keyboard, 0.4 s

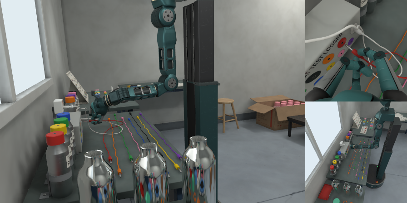R -348 348 1298, -57 72 40, 81 40 44, 21, tips 0 30 106, 12 7 151, -12 7 151. Base. Camera 447, -1 20 98, 100 5 0

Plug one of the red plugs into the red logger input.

> a4 f1 s1 x15
